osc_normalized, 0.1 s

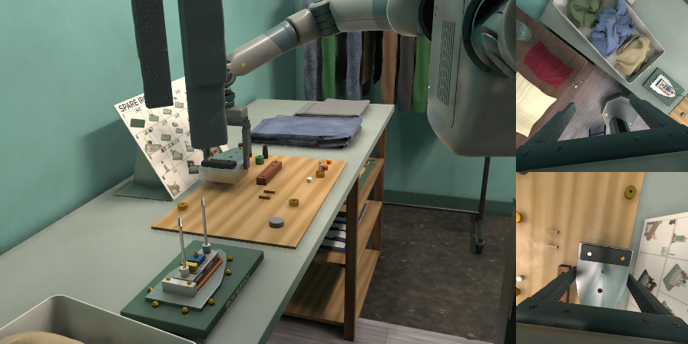R 589 -509 70, 1 0 -100, 97 -26 1, 114. L 444 478 471, 0 0 -100, 50 -86 0, 128. Base. Camera 338 871 565, 11 -93 -35, -99 -10 -4

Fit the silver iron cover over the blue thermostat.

[-0.006, 0.060, 0.066, 0.000, 0.000, 0.000, -0.61, 0.000, 0.000, 0.000, 0.000, 0.000, 0.000, -1.00, 0.000, 0.000, 0.000]
